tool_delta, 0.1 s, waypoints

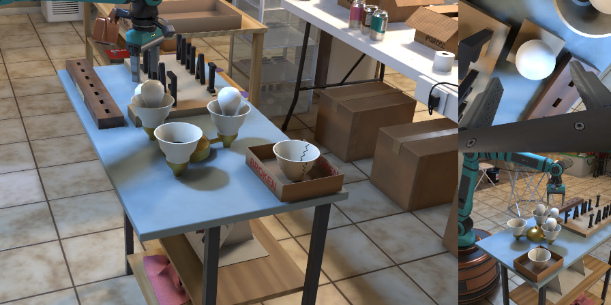R -191 585 1525, 0 100 0, -43 0 -90, 80. Camera 726, 3 47 88, 100 -5 0

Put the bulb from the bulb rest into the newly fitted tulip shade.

R500500540
